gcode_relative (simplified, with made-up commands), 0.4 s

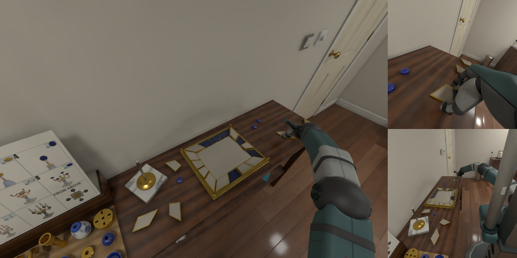R 738 462 861, -2 42 -91, 100 5 -1, 26, tips 15 17 124, 16 73 125, 7 44 63. Base. Head 57 46. Camera -12 241 1514, 38 59 -72, 84 -54 0

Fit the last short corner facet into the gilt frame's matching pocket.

G91 G1 X0.0 Y0.0 Z0.0 A0.0 B0.0 C0.0 S10.9
M100 (base) -89.6 0.1 -0.2
